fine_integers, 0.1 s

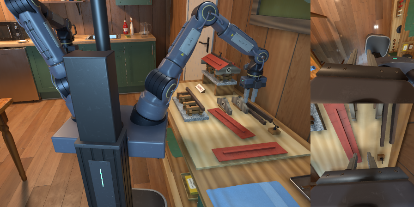R 210 -636 159, 0 0 -100, 26 -97 0, 29. L 316 326 283, 0 0 -100, 0 -100 0, 29. Base. Camera -772 -266 610, 89 10 -44, 10 -99 -1
21050,-63573,15932,31139,4080,-53,2925,31600,32636,28325,-31410,39,-25,2903,0,0,0

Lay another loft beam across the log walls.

22495,-65907,14064,31140,4088,-57,3225,31574,32670,28319,-31397,35,-39,2903,-3,-7,0
